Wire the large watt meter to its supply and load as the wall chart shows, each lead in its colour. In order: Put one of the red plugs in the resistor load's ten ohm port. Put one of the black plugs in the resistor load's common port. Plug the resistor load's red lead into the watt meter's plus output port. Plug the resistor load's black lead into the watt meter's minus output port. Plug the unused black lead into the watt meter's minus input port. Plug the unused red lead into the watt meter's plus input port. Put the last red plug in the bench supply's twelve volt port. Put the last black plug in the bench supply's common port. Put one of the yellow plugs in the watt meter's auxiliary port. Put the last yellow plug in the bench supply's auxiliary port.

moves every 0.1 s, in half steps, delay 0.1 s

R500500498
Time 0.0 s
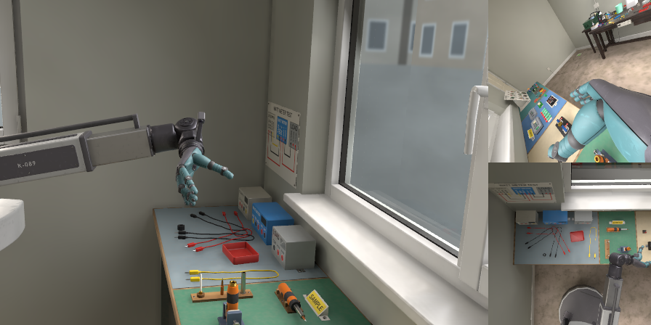C512 R487579535573536442433523429093t515490622i521603619m504605623r487605619l472601598e444563583

Rm500499500
Ri498500500m500485501r500493502l500498501
Ri496500500m500461494r500464501l501481507
Ri495500500m501442477r501442485l504457503
Rm502449466r503439464l509440482
Rm502470470r504461462l509451468
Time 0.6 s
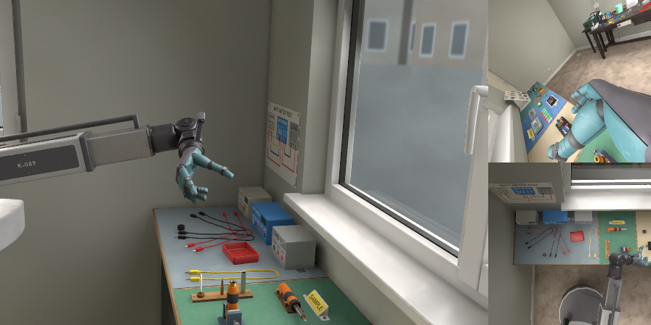C512 R487579535573536442433523429075t515490622i517603619m505556611r487559615l474571605e444563583

Ri499500500r503483472l507474470
Rm501497493l503492483
Rl501499495
R502496499r500500497l501499498
R502484499l501500499e502484500
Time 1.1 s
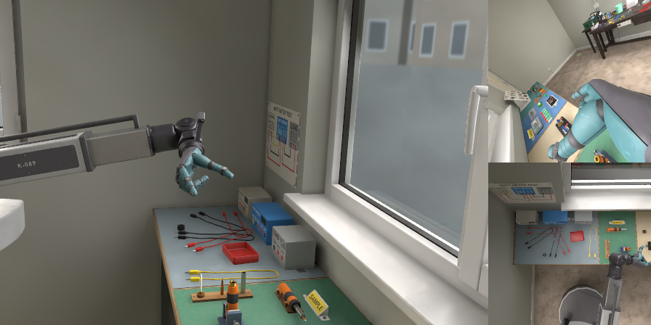C512 R487579535573536442433523429065t515490622i516603619m506537587r491531580l481533572e444563583

R500468498e500468500
R500456498e500456500
R500448498e500450500
R500456498e500458500
R501470496e500470500
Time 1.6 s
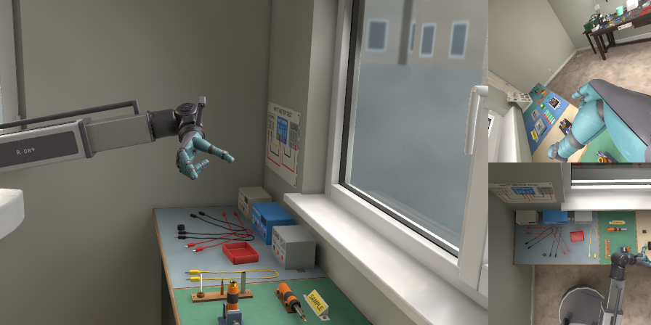C512 R487568535573536442433523429065t515490622i516603619m506537587r491532579l482532571e444553583

R501468496e500466500
R500462498e500460500
R500456498e500456500
R502458499e500456500
R502464499e500462500
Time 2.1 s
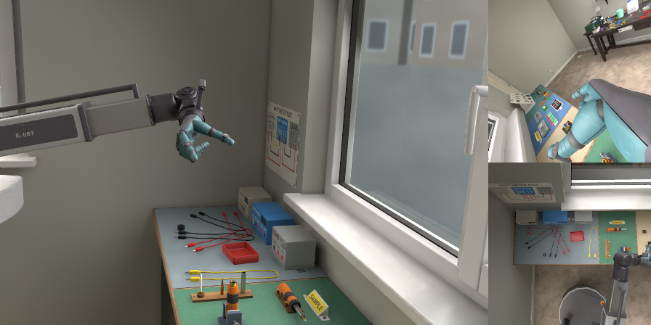C512 R487557535573536442433523429065t515490622i516603619m506537587r491532579l482532571e444542583

R500480498e500476500
hold
hold
hold
hold
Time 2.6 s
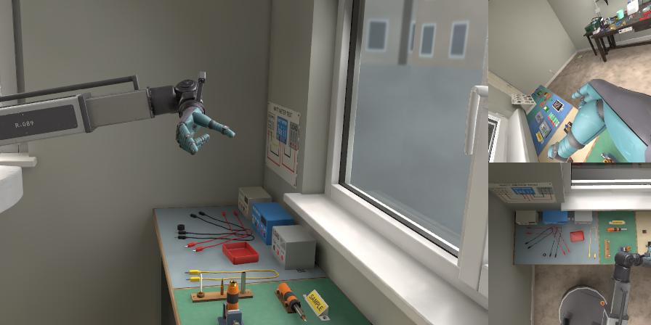C512 R487554535573536442433523429065t515490622i516603619m506537587r491532579l482532571e444537583

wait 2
R506502499498496500500
R515508506492492498500
R523518516486484497500
R531526526481476495500
R538534540475466494500
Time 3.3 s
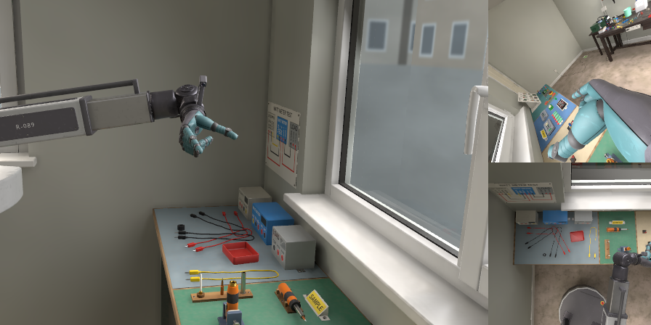C512 R490556537577532445438519424065t515490622i516603619m506537587r491532579l482532571e443541585

R542544557470458495500
R543556580468448497500
R541572606467438500500
R532592633466428504500
R514614657467418511500
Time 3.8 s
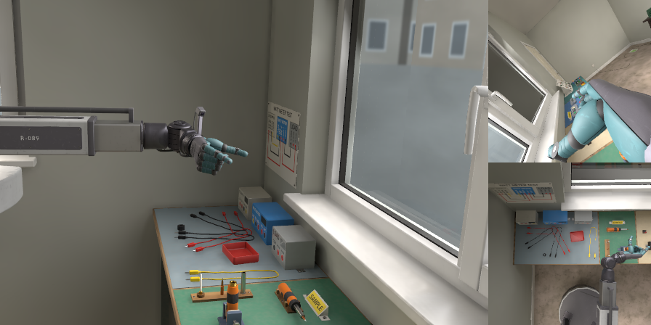C512 R502572562597517482483493402065t515490622i516603619m506537587r491532579l482532571e432570594

R489638678469412519500
R466640687467408527500
R466600679461408526500
R479550657454412522500
R485528624452418519500
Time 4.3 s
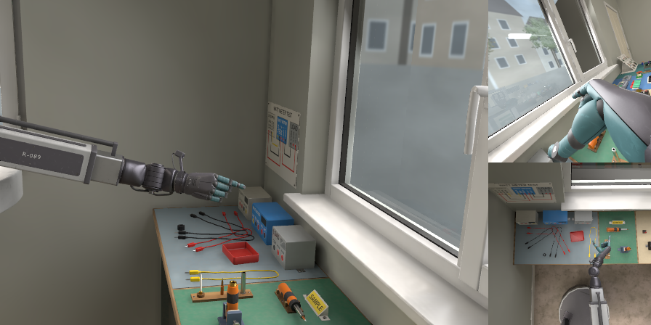C512 R498601608582537543555468423065t515490622i516603619m506537587r491532579l482532571e418589600

R484522576462428522500
R481524535469440526500
R479522511473446527500
R476522488477454527500
R478514464485462529500
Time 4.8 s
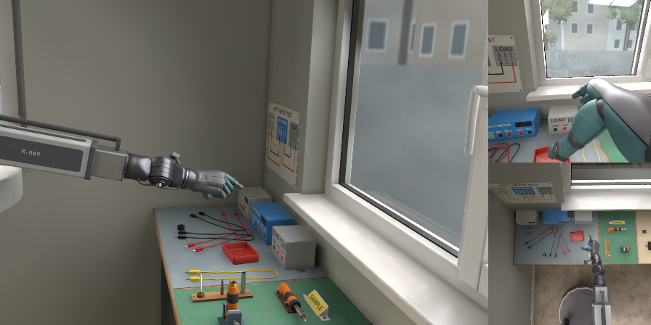C512 R491611629535569563593468484065t515490622i516603619m506537587r491532579l482532571e424583594

R482504446491472529500
R484496439496478526500
R483492441498482524500
R485490449499486520500
R487492460498490516500
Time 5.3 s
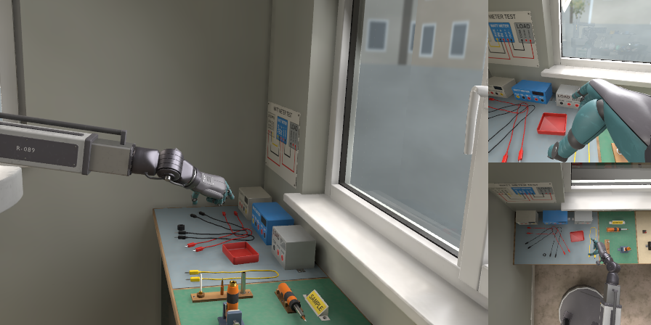C512 R484612615498578562599493512065t515490622i516603619m506537587r491532579l482532571e433574576

R490494471500492510500
R494496482499494506500
hold
hold
R502500499
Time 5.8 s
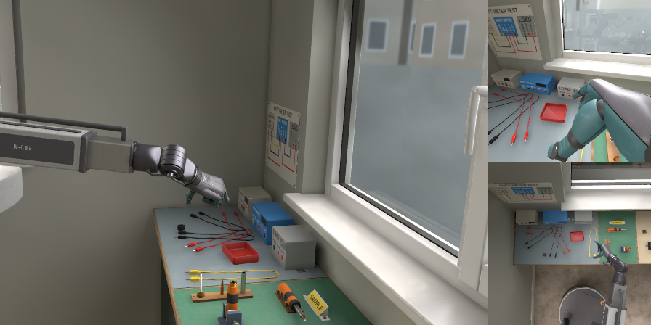C512 R481611610489579561598500518065t515490622i516603619m506537587r491532579l482532571e435572572

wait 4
R503500497
hold
hold
hold
R491504502496490499500t500504500i500497501
